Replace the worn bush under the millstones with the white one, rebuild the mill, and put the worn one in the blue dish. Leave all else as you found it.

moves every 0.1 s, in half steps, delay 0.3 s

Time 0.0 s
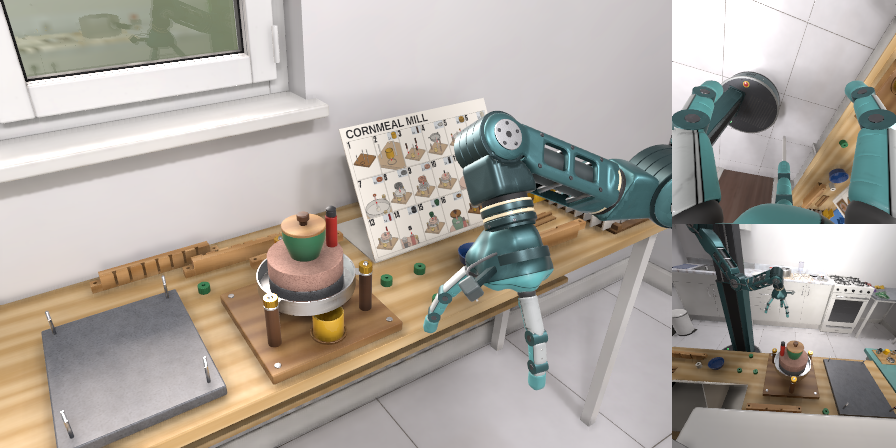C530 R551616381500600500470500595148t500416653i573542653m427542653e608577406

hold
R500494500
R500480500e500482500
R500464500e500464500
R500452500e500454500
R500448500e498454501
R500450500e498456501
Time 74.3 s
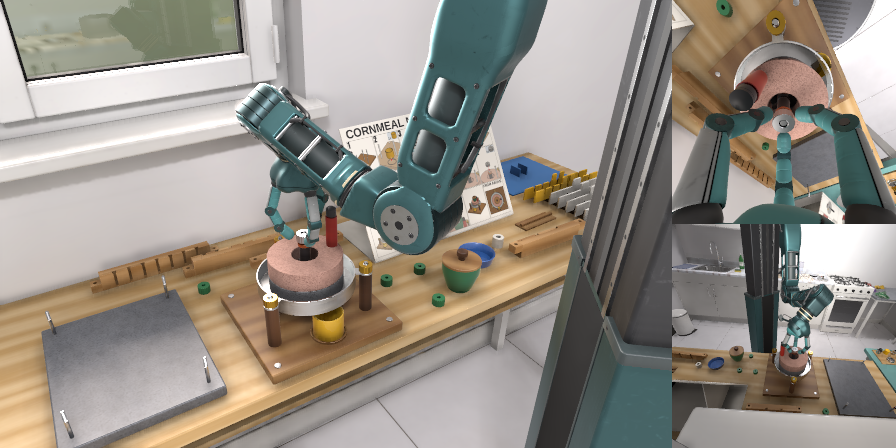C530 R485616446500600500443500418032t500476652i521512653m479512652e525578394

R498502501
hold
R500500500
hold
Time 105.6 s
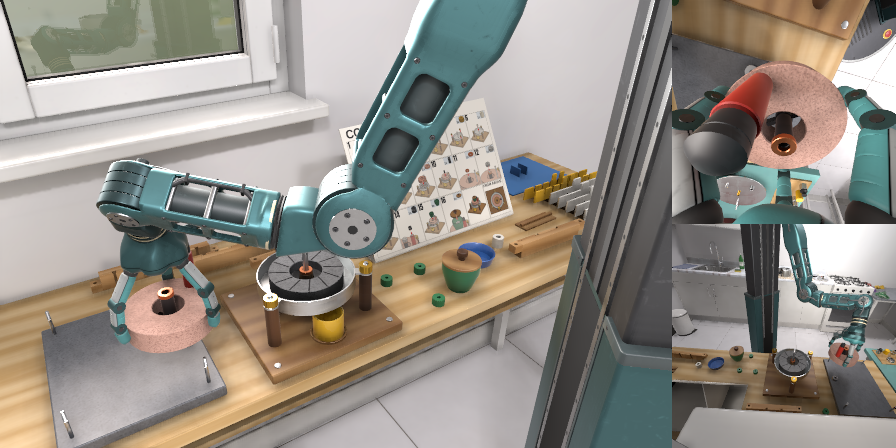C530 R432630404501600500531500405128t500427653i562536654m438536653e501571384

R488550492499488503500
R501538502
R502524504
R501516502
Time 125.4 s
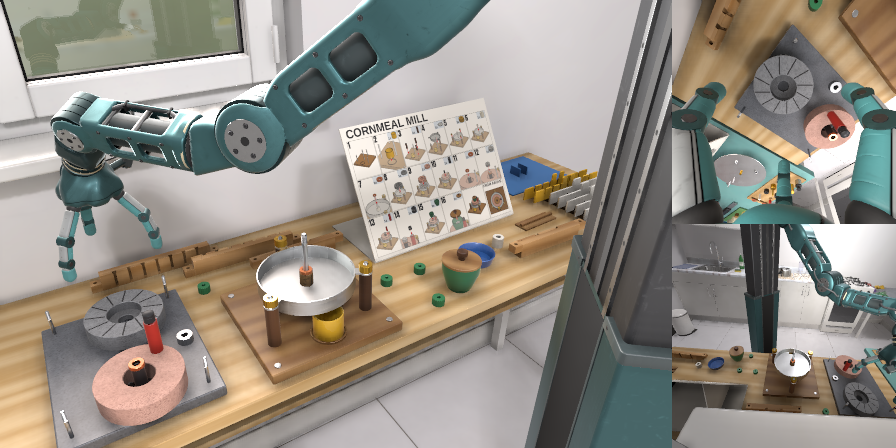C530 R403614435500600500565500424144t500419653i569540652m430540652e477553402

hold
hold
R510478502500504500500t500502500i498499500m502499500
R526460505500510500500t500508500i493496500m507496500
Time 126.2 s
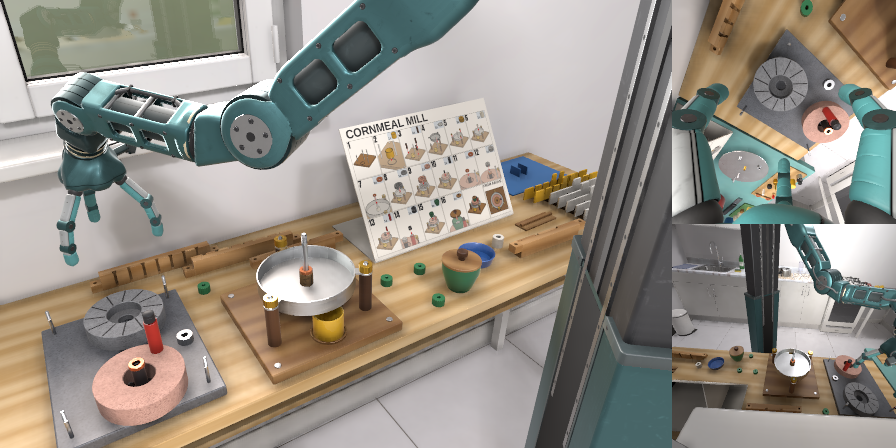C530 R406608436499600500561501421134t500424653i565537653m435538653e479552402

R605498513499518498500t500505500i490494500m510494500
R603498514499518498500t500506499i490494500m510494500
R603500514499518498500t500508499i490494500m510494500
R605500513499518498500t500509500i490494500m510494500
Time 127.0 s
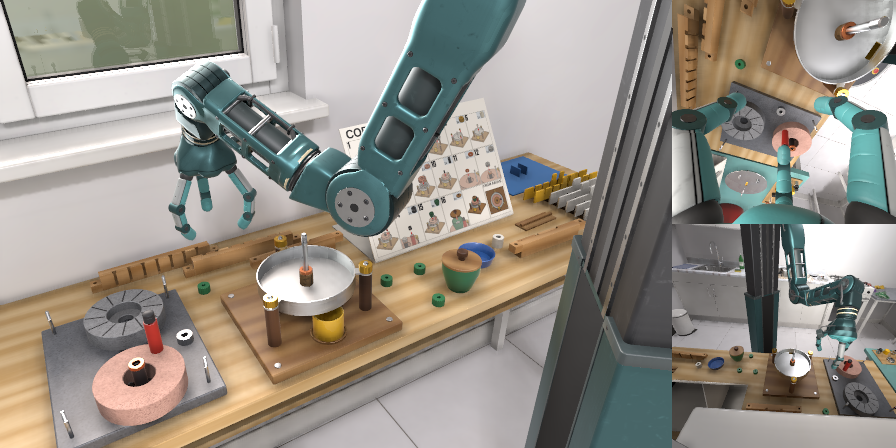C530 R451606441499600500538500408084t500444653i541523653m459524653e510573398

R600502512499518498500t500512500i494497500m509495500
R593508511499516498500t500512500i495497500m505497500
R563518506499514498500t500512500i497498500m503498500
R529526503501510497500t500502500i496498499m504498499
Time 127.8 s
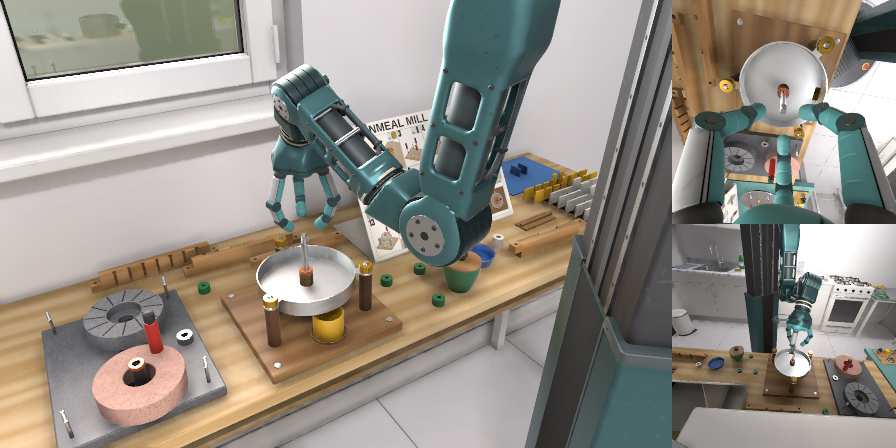C530 R485610446500600500516500401039t500467652i522513651m479512651e533580389

R502500499t500500501i505503502m495503502
hold
R500504500
R498528501
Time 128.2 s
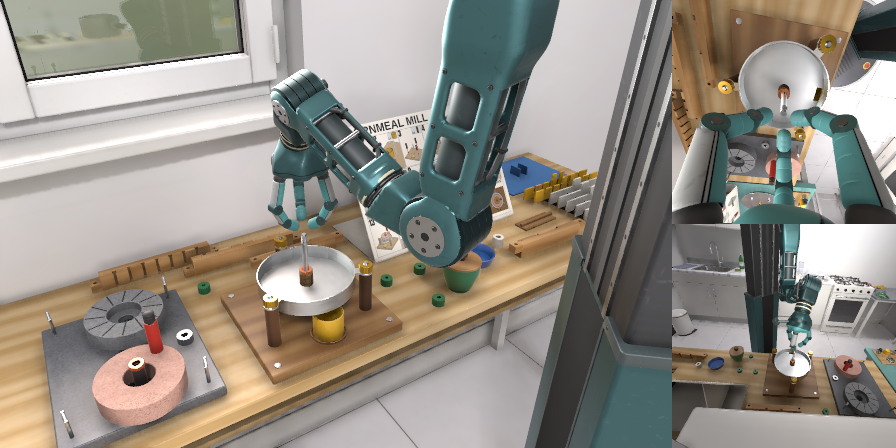C530 R484610446500600500516500401015t500480649i512507647m489507647e533580389

R500554500
R502572499
R500580500
R500580500
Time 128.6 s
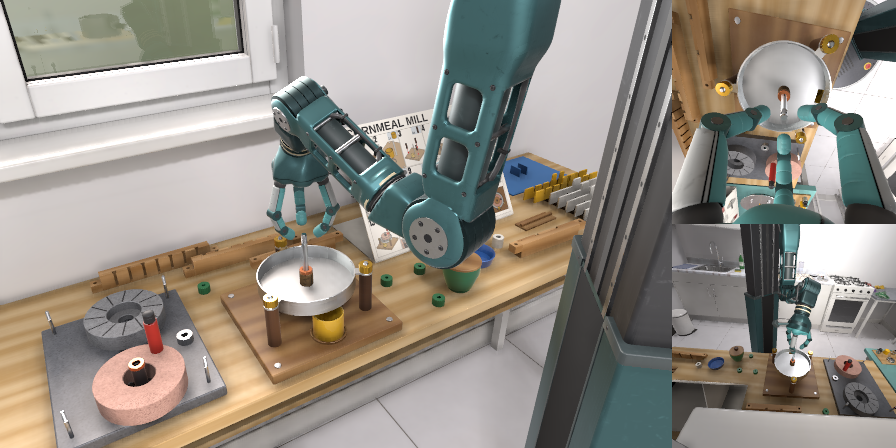C530 R484617446500600499516499401039t500472652i524514653m476514653e534580388

R500574500
R500558500
R500540500
R500518500
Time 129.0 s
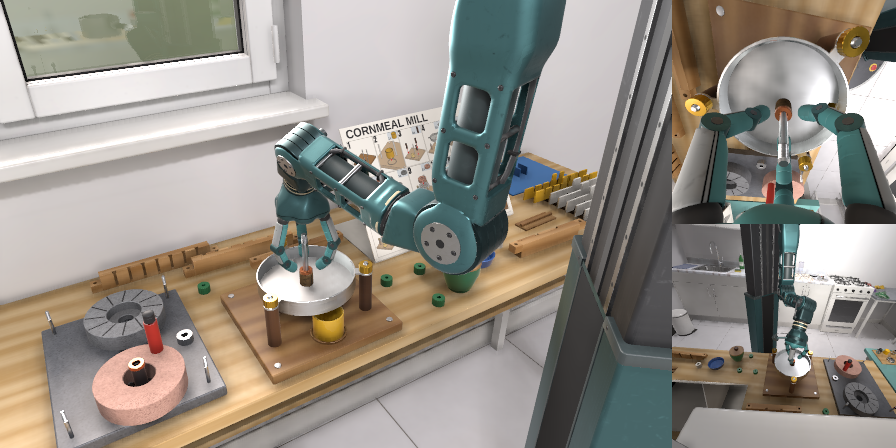C530 R485632446500600499516499401039t500472652i524514653m476514653e536580386

hold
hold
R500500500t500503500i497498500m503498500
Rt500505500i495497500m505497500
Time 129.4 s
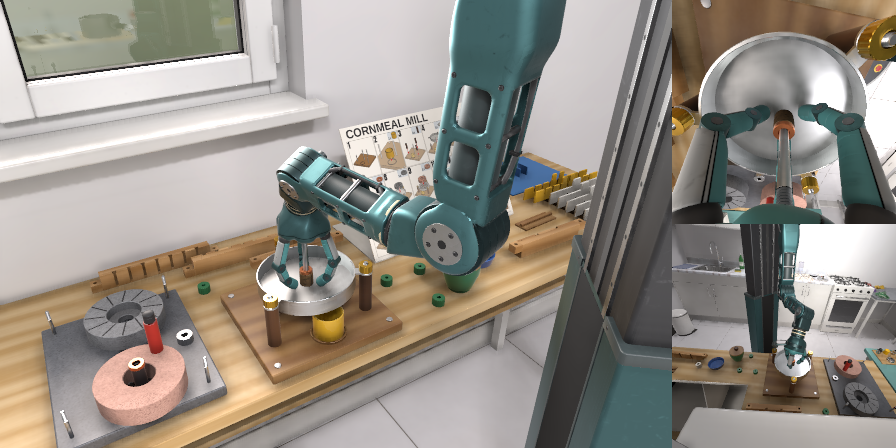C530 R485639446500600500516500401039t500472652i524514653m476514653e537580385

Rt500505500
Rt500505500i495497500m505497500
Rt500505500i495497500m505497500
Rt500505500i495497500m505497500
Rt500505500i495497500m505497500
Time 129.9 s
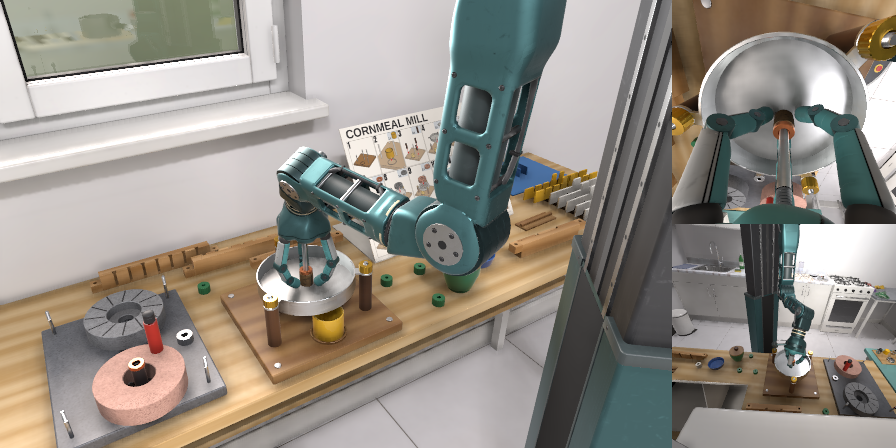C530 R484639446500600500516500401028t500478652i520511653m481511653e537580385

Rt500502499i497498498m503498498
Rt500507497i491495495m509495495
Rt500512494i485491491m515491491
R500496500t500513493i483490490m517490490
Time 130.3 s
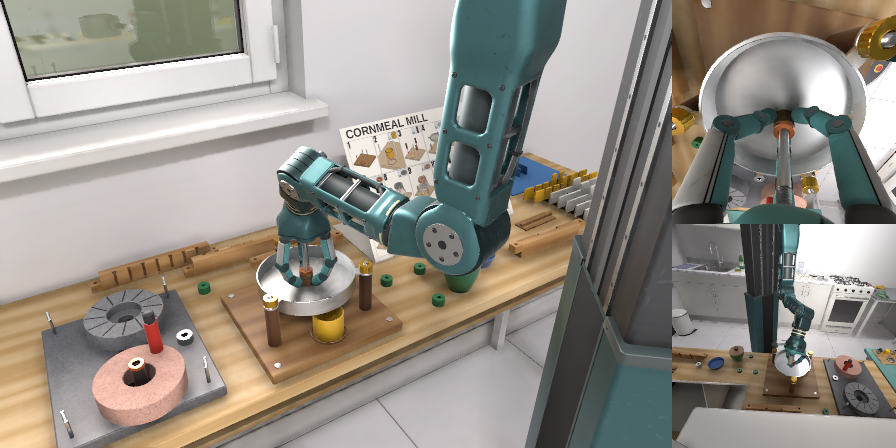C530 R485639446500600500516500401021t500481653i517510653m484509653e537580385

R500478500i484491491m516491491
R500460500t500512494
R500446500
R500440500
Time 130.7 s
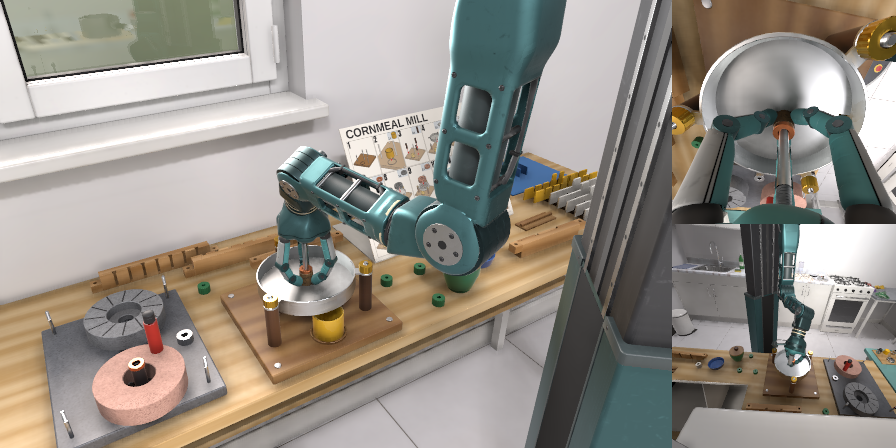C530 R485638446500600500516500401019t500482652i515509652m485509652e537580385

R500436500
R500438500
R500438500
R500438500
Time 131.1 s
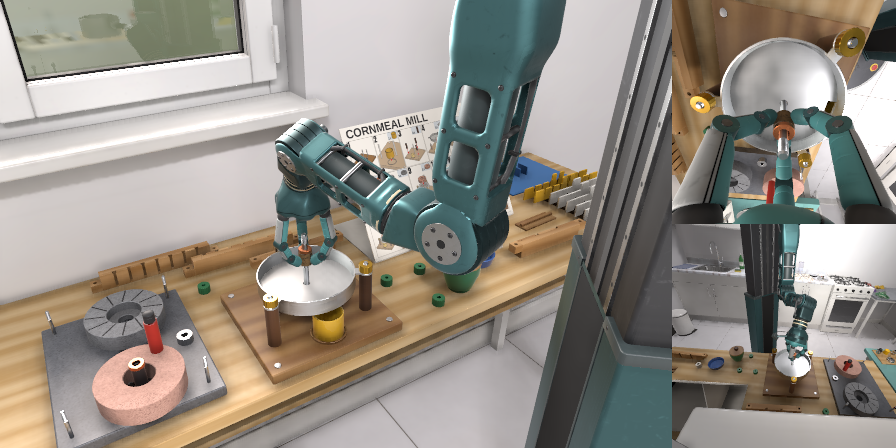C530 R485626446500600500516500401019t500482652i515509652m485509652e537580386

R500436500499504498500
R505438502499510498500
R534460510500520500500
R567488520500530500500
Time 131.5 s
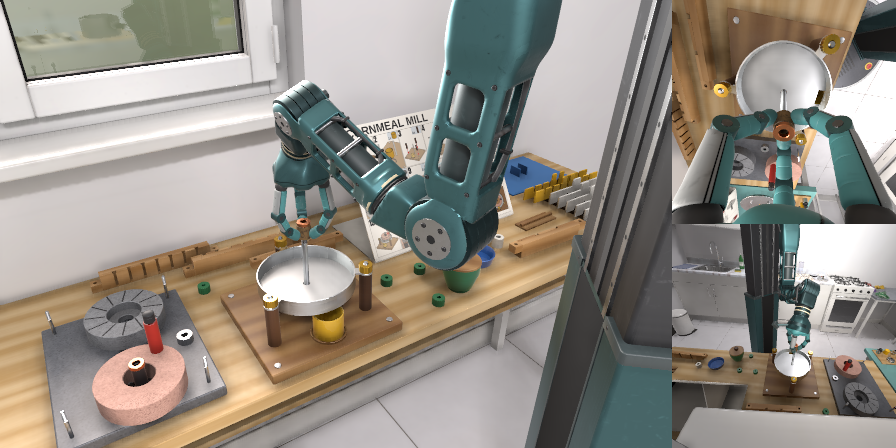C530 R485611446500600500515500401019t500482652i515509652m485509652e533580389

R591510525499534498500
R602522527499536498500
R605526528500536500500
R601526530502534499500
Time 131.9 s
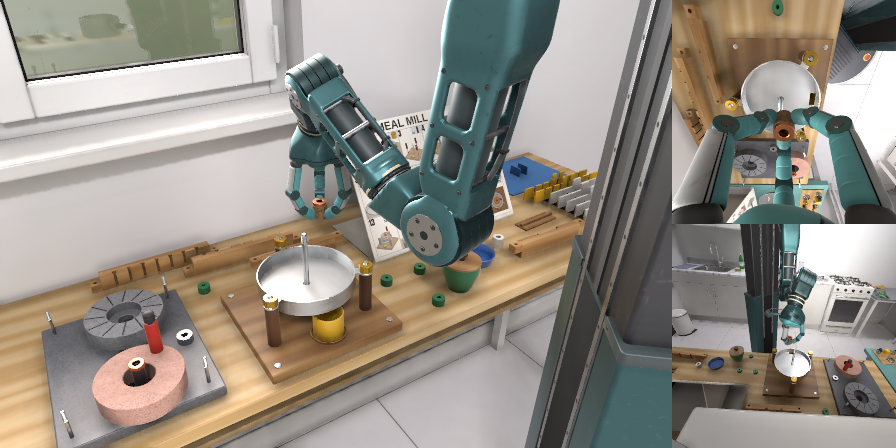C530 R494606449500600500498500400019t500482652i515509652m485509652e533580389

R601526530501534497500
R598528528501534497500
R586532525502532499500
R569536519502530499500
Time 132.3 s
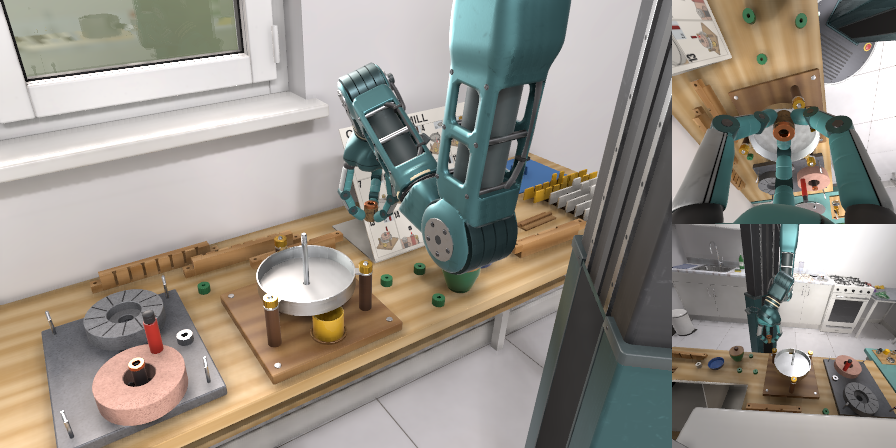C530 R519612456499600499469499405019t500482652i515509652m485509652e539580384

R541534511501522497500
R515530505501514497500
R503518501
hold
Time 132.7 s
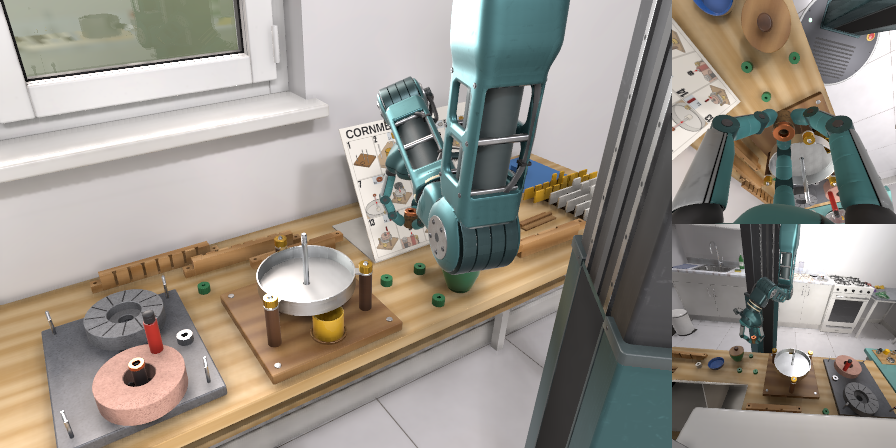C530 R534618460499600500450499413019t500482652i515509652m485509652e540580384

hold
R500502500
R500508500e500508500
R500520500e500522500
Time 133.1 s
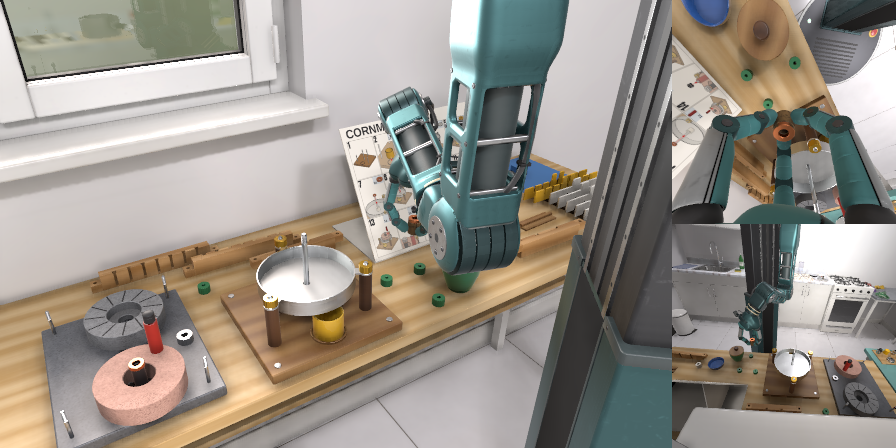C530 R535622461500600500447500415019t500482652i515509652m485509652e540580383

R499534498e500536500
R499546498e500542500
R500552500e500544500
R500550500e500542500
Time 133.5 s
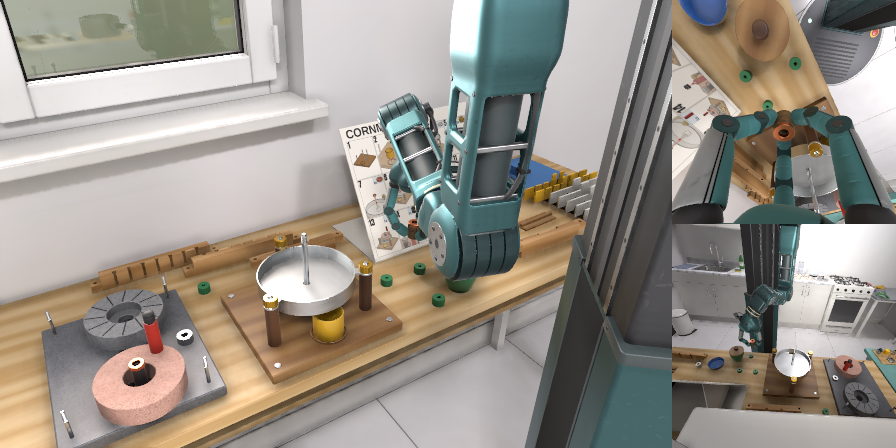C530 R535626461500600500447500415019t500482652i515509652m485509652e540584383

R500542500e500542500
R500540500e500542500
R500540500e499542503
R500544500e500542500
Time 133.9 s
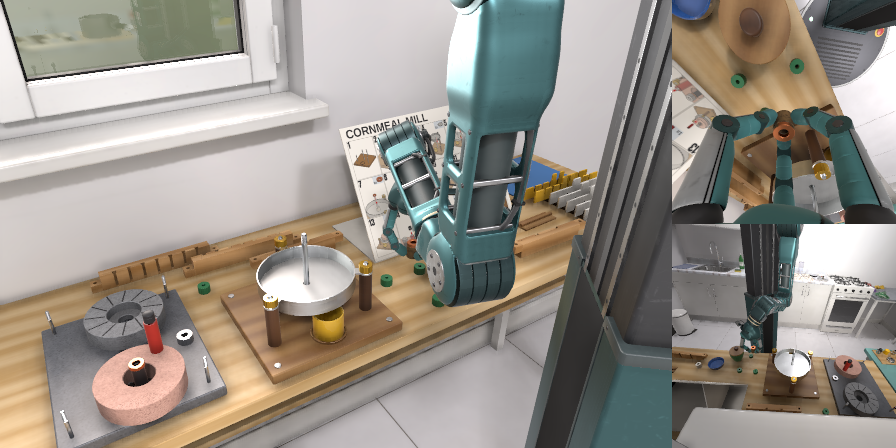C530 R535636461500600500447500415019t500482652i515509652m485509652e540592383

R500540500e501542502
R500540500e501542502
R500536500e499542503
R500526500e500538504
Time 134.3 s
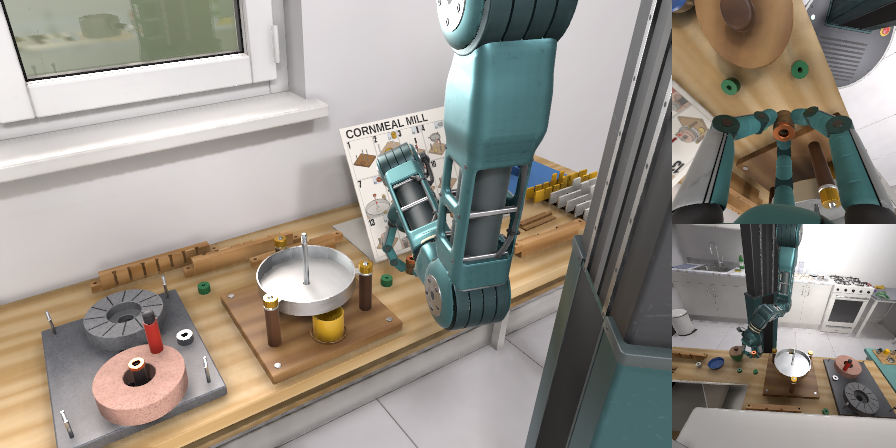C530 R535645461500600500447500415019t500482652i515509652m485509652e540601383

hold
hold
hold
hold
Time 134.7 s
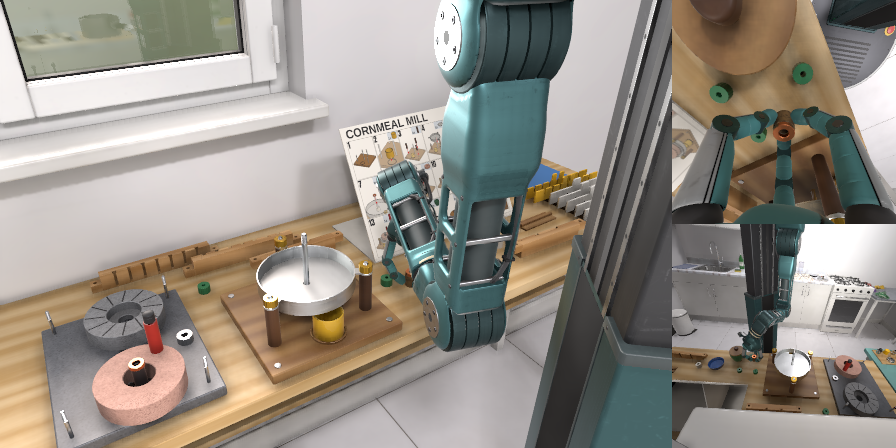C530 R535652461500600500447500415019t500482652i515509652m485509652e540610383

hold
R500514500
R500528500
R500530500
R500526500
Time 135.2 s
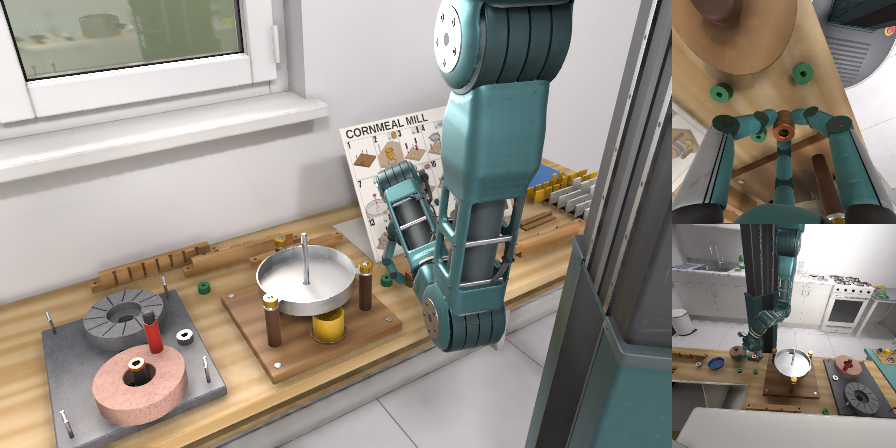C530 R535651461500600500447500415019t500482652i515509652m485509652e540610383

R500520500
R500514500
hold
hold
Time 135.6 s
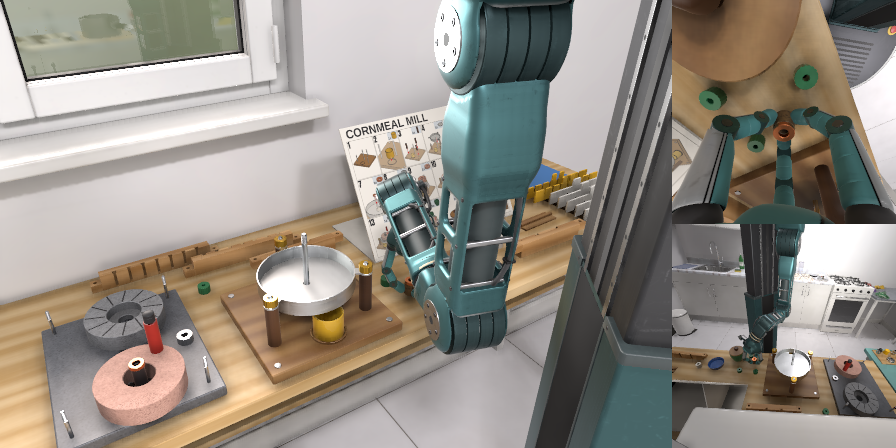C530 R535657461500600500447500415019t500482652i515509652m485509652e540610382

R500502500500502500500t500509496i488493494m512493494
Rt500503499i496498498m504498498
R500500500t500499500i501500500m499500500
Rt500499500i501501500
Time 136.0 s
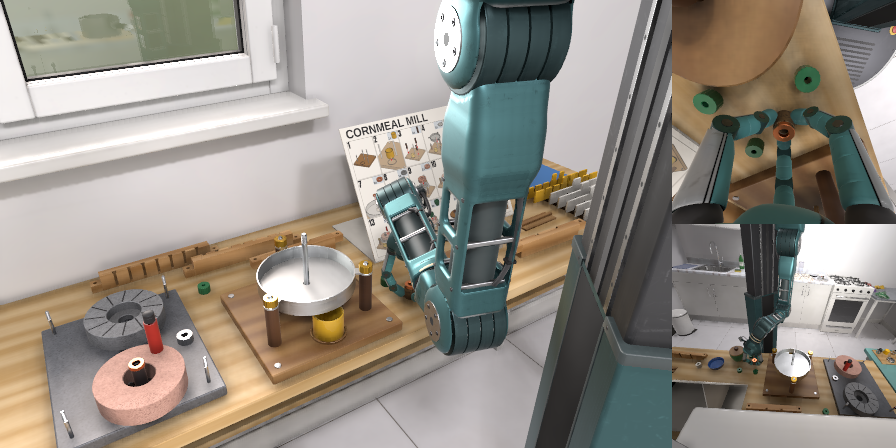C530 R535659461500600500447500415019t500482652i515509652m485509652e540610382

Rt500498500i501501500m499501500
Rt500498500i502501500m498501500
Rt500495500i505503500m495503500
R500496500m495503500
R500472500500498500500
R501448502500500500500t500498500
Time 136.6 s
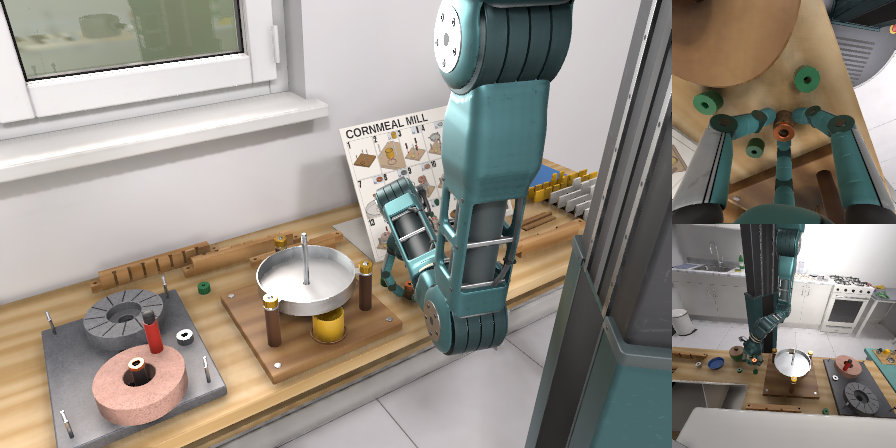C530 R535659461500600500446500416025t500479652i518510652m482510652e540610382

R514430512500510500500
R530424525500518500500
R553434543498522501500
R571448557498524501500
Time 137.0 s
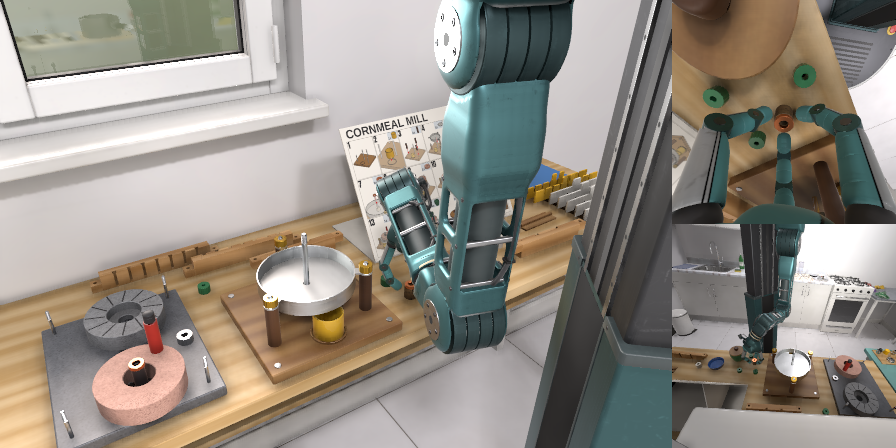C530 R535653461500600500447500415034t500475652i522513652m478513652e540610383

R579458565500526500500
R581466564499526498500
R583476565499526498500
R584484567499524498500
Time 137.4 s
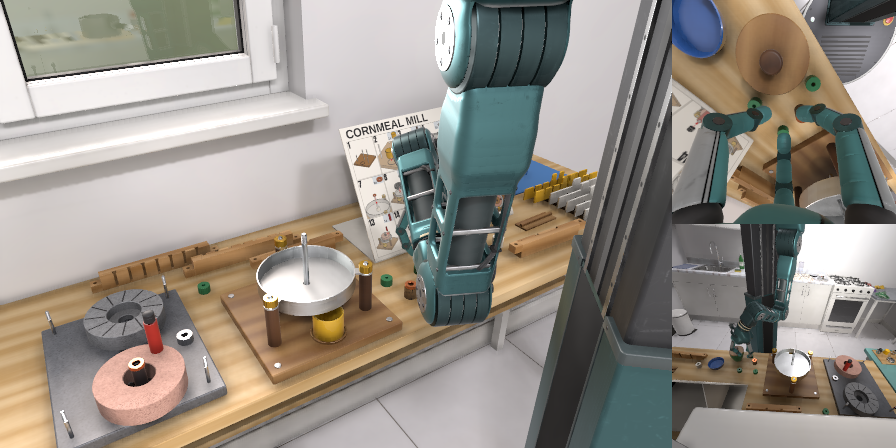C530 R545639469499600500434500425035t500474652i522513652m478513652e539609396

R585492569502524499500
R585498569502526499500
R585500569501526497500
R584504567501526497500
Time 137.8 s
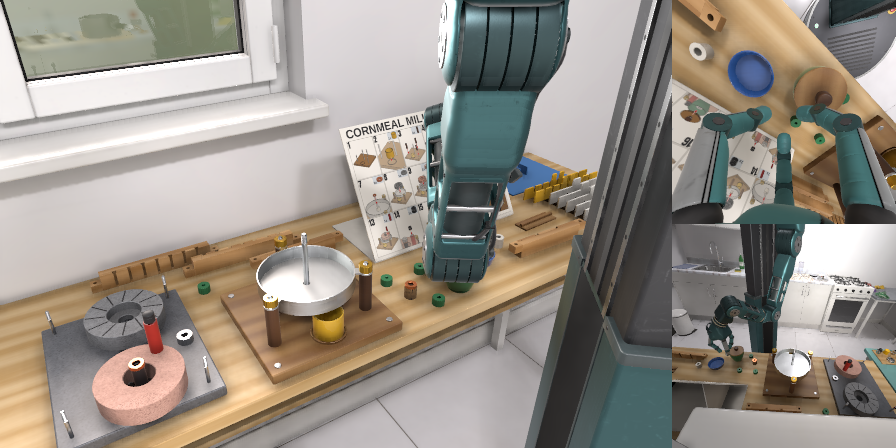C530 R565633486499600499420499440035t500474652i522513652m478513652e545602418

R575526562502528499500
R563548552502528499500
R536554530501522497500
R514546512501516497500
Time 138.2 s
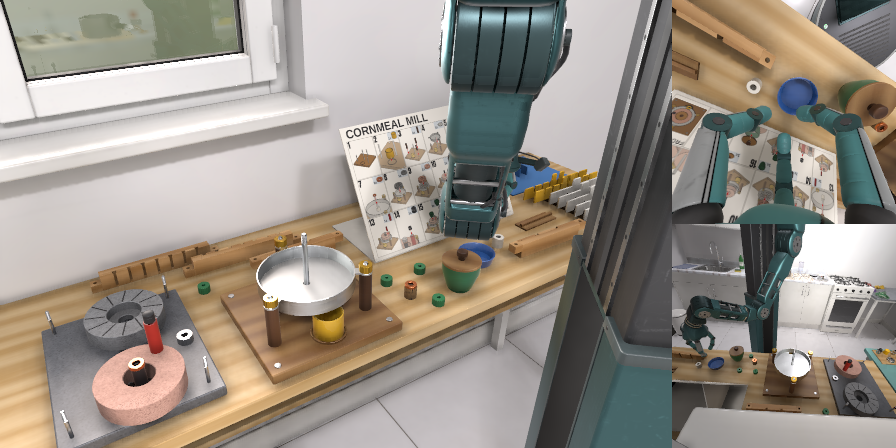C530 R581633499499600499411499455035t500474652i522513652m478513652e551595430

R501532502
R498516501
R497506499502502499500
hold
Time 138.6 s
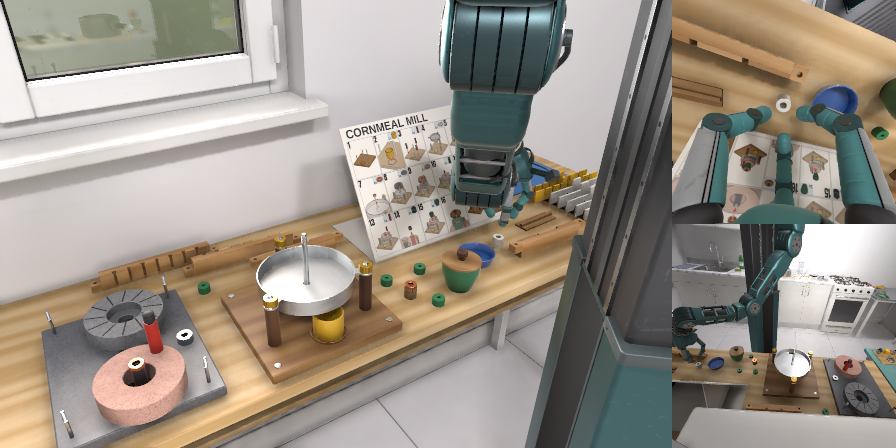C530 R591644506499600499404499472035t500474652i522513652m478513652e556588438

hold
hold
hold
hold
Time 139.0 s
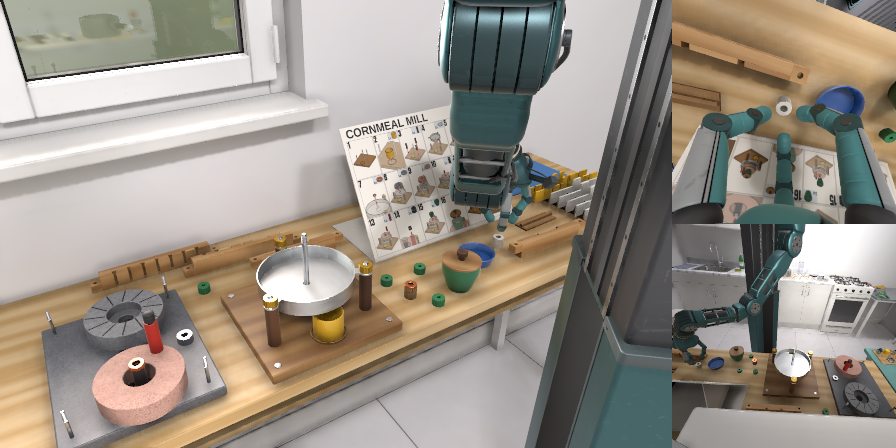C530 R590646506500600500404500473035t500474652i522513652m478513652e556588438

R498502501
hold
hold
hold
R500516500
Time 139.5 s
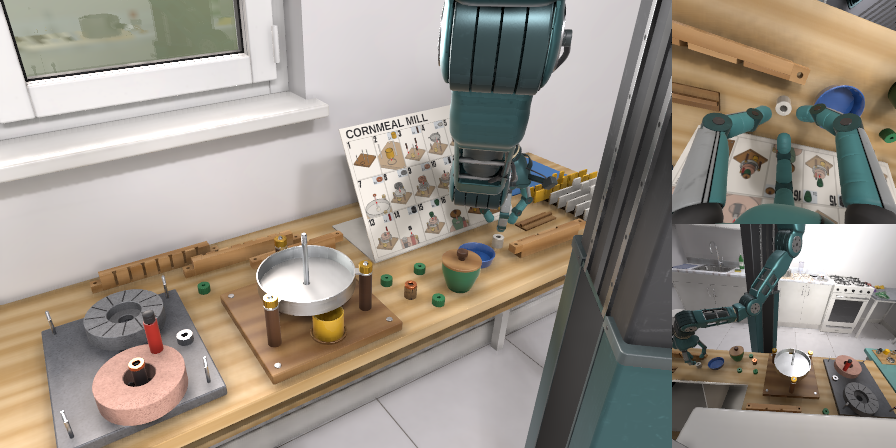C530 R590646506500600500404500473035t500474652i522513652m478513652e555588438

R498536501
R498548501
R499548503
R500538500
R500526500
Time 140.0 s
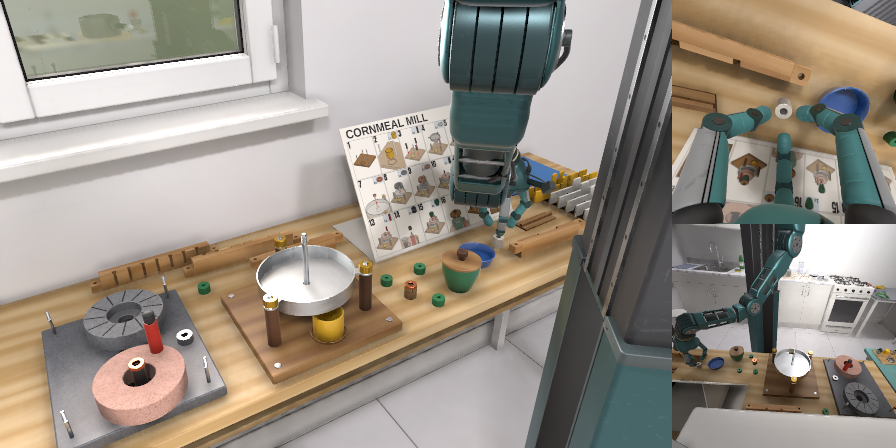C530 R590650507500600500404500473035t500474652i522513652m478513652e555588438

R499514498
hold
R500500500
hold
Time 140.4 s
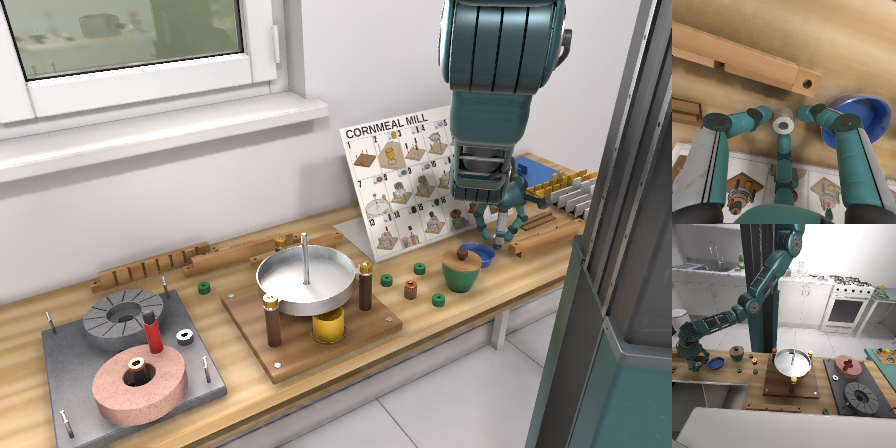C530 R590658507500600500404500473035t500474652i522513652m478513652e556586440

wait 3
Rt500504500i496498500m504498500
hold
Rt500504500i496498500m504498500
Rt500504500i496498500m504497500
Rt500504500i496498500m504498500
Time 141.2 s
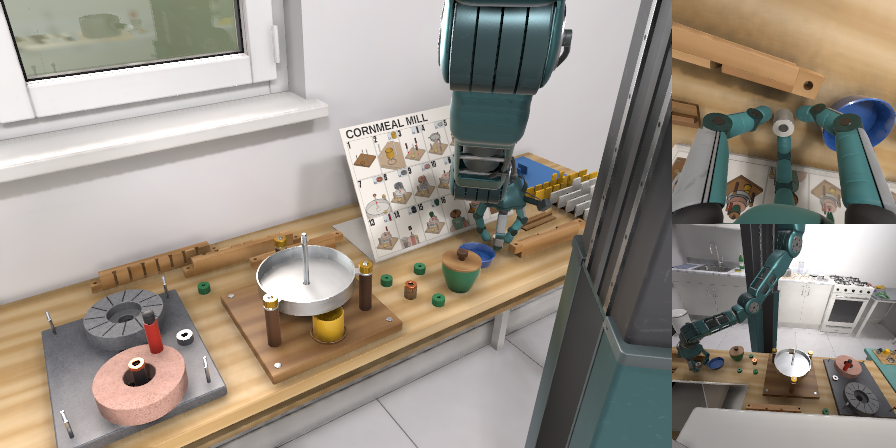C530 R590659507500600500404500473032t500476652i521512652m479512652e556586440

Rt500504500i496498500m504497500
Rt500499500i499500500m502499500
Rt500504498i494496497m506496497
Rt500509495i488493493m512493493
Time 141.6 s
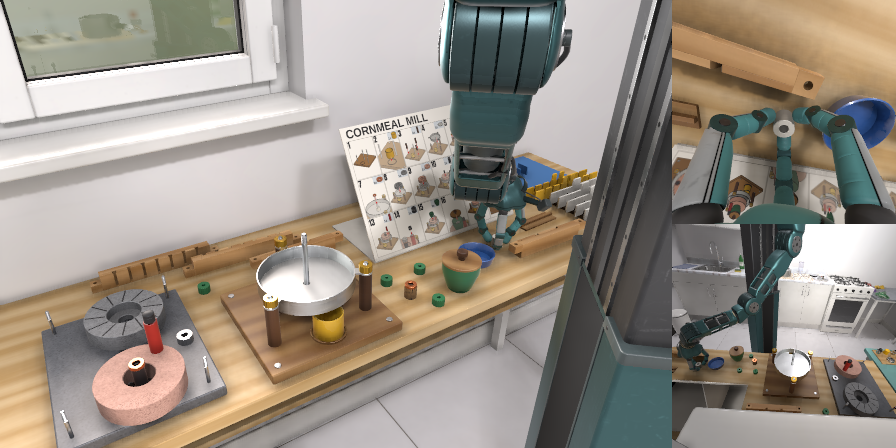C530 R590659507500600500404500473022t500481653i517510653m484509653e556586440

Rt500514494i483490490m516491490
R500494500i484491491
R500484500t500512495
R500478500
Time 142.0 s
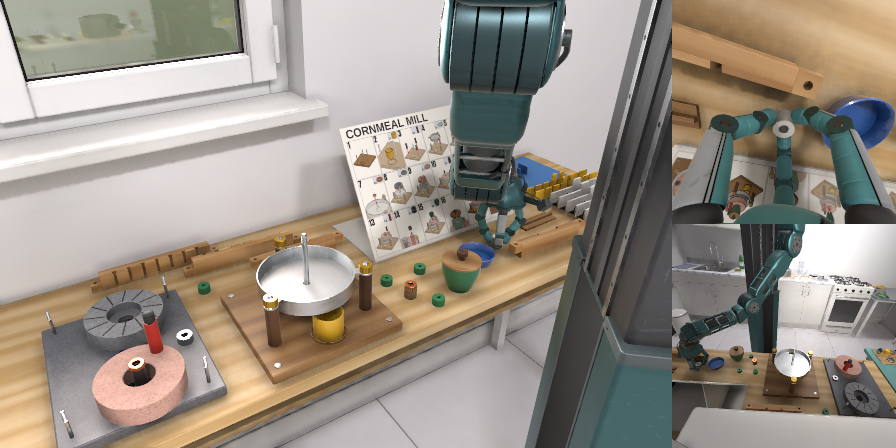C530 R590659507500600500404500473019t500481652i516509652m485509652e556586440

R500478500
R500482500
hold
hold
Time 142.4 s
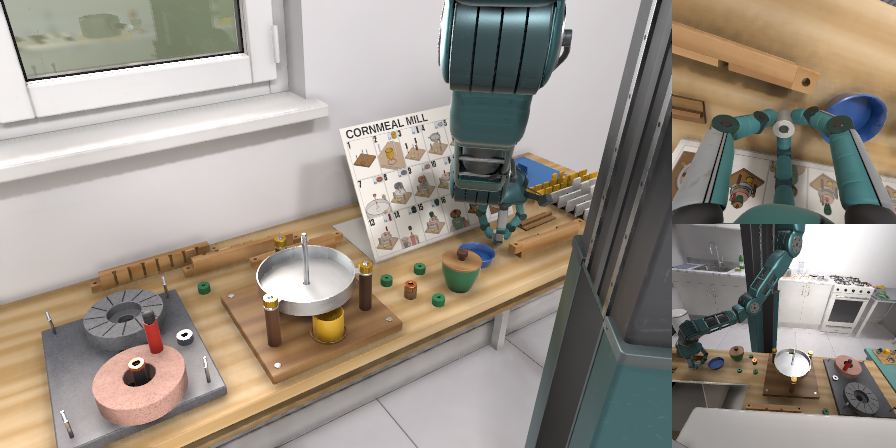C530 R590655507500600500404500473019t500482652i516509652m485508652e555587439

hold
R500496500
R500486500e500488500
R500472500e500472500
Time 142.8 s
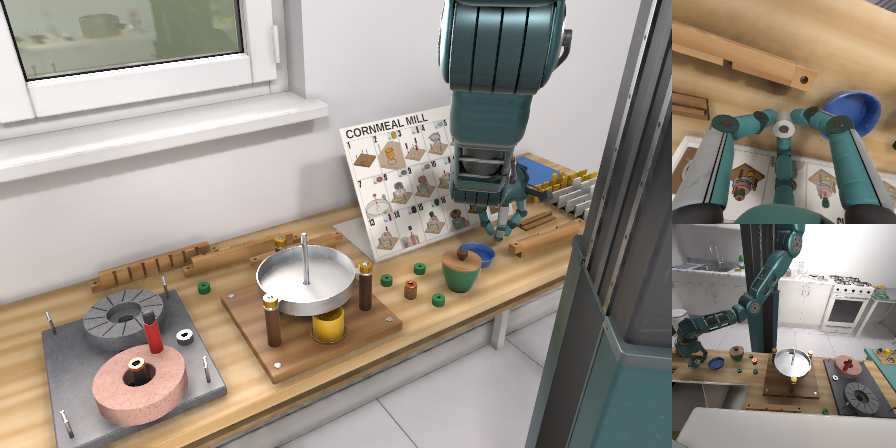C530 R590654507500600500404500473019t500482652i516509652m485508652e555587439

R500458500e500462500
R499448498e499462498
R499452498e499460498
R500456500e500458500
